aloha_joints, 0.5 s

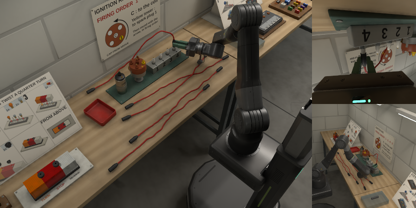R joints 34 43 90 111 67 43, 644 -139 101, 91 42 -2, -42 91 0, 15. Torso joints 385. Base. Camera -220 813 1118, 47 -43 -77, -70 -72 -3
[0.600, 0.752, 1.574, 1.945, 1.176, 0.747, 0.14, 0.385, 0.000, 0.000, 0.000]

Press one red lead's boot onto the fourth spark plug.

[0.601, 0.748, 1.572, 1.947, 1.179, 0.748, 0.23, 0.385, 0.000, 0.000, 0.000]
